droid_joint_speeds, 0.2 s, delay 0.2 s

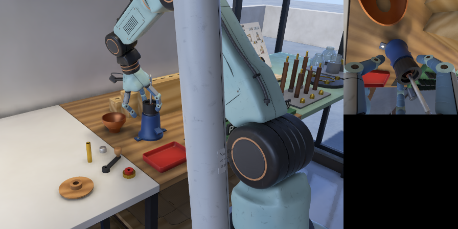R joints 3 27 88 -23 57 103, 518 -109 117, -2 -33 -94, -6 -94 33, 78, tips 0 -47 146, 41 24 147, -41 23 147. Torso joints 190. Base. Camera -306 468 552, 69 -59 -42, -64 -77 3

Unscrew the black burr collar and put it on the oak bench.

[0.22, 0.50, -0.96, 0.51, 0.88, 1.58, 0.45, 0.000, 0.000, 0.000, 0.000, 0.000, 0.000, 0.000, 0.000, 0.000, 0.000, 0.000, 0.000, 0.00]
